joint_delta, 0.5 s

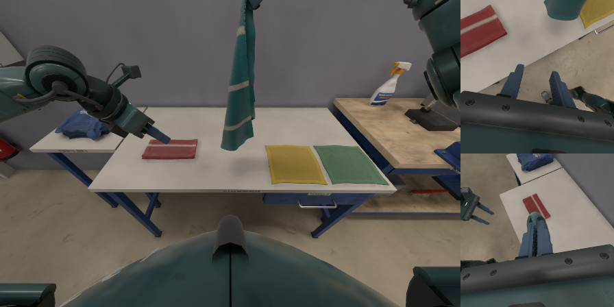R joints 106 22 -57 58 -77 84 -31, 590 -58 1432, 32 70 -64, 94 -31 13, 4. L joints 89 66 -75 125 -92 74 20, 438 194 1172, 38 -32 -87, -64 -77 0, 44. Torso joints 508. Base. Head 0 46. Camera 110 0 1437, 70 0 -72, 0 -100 0

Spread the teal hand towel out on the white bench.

R497511505546484503335502 B500500500 E500500
